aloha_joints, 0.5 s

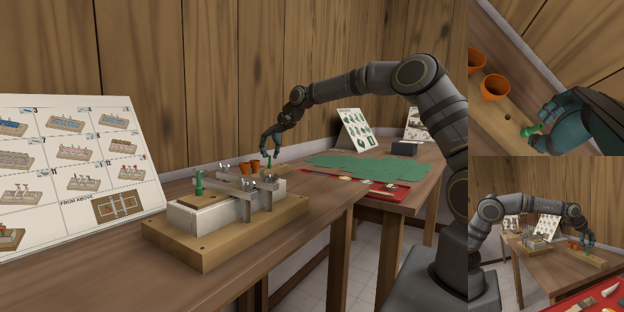R joints 42 34 33 72 -9 43 -15, 609 -151 74, 0 0 -100, 100 1 0, 24, tips 13 21 104, 20 58 105, 6 58 105. Torso joints 416. Base. Camera 90 598 238, 66 -72 -18, -74 -67 -1
[0.736, 0.595, 0.584, 1.255, -0.163, 0.749, -0.260, 0.30, 0.013, 0.021, 0.104, 0.020, 0.058, 0.105, 0.006, 0.058, 0.105, 0.416, 0.000, 0.000, 0.000]

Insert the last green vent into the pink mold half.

[0.739, 0.617, 0.571, 1.327, -0.167, 0.656, -0.265, 0.30, 0.014, 0.021, 0.104, 0.020, 0.058, 0.105, 0.006, 0.059, 0.105, 0.416, 0.000, 0.000, 0.000]
